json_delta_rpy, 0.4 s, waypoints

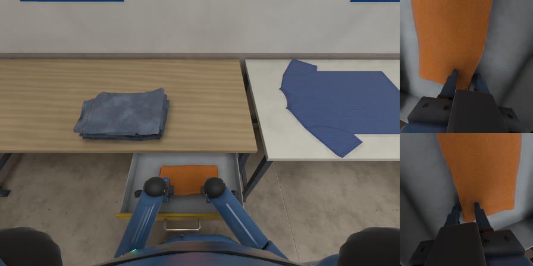R 365 -49 708, 25 0 -97, 97 0 25, 37. L 366 151 709, 25 0 -97, -97 0 -25, 41. Base. Head 0 55. Camera 103 0 1544, 57 0 -82, 0 -100 0

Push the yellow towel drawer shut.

{"right": {"position": {"x": -7.0, "y": 0.1, "z": 3.5}, "grip": 0.44}, "left": {"position": {"x": -7.5, "y": 0.2, "z": 2.6}, "rotation": {"roll": 0.0, "pitch": 0.0, "yaw": 0.1}, "grip": 0.44}, "base": {"forward": 0.1, "left": 0.0, "turn_left": 0.0}, "head": {"pan": 0.1, "tilt": 0.0}}
